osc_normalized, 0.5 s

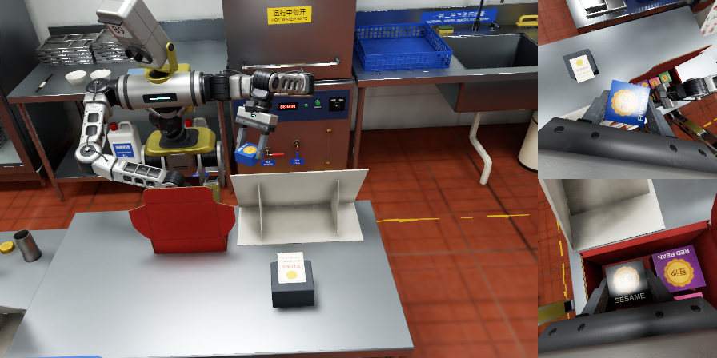R 412 168 830, 1 50 -87, 100 -3 0, 59. L 467 316 1152, 41 -29 -87, -57 -82 0, 59. Base. Camera 1526 370 1867, -79 0 -61, 3 100 -5

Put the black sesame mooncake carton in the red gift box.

[-0.005, -0.004, 0.177, 0.000, 0.000, 0.000, -0.35, -0.008, -0.024, -0.004, 0.000, 0.000, -0.021, 0.10, 0.000, 0.000, 0.000]
